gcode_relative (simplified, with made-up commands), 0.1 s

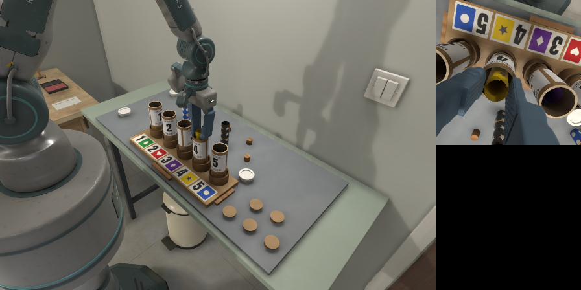R 441 56 172, -1 -2 -100, -31 95 -2, 28. Base. Camera 191 -571 667, 35 69 -63, 90 -43 3

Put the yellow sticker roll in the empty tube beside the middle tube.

G91 G1 X0.0 Y0.0 Z0.0 A0.0 B0.0 C0.0 S45.3
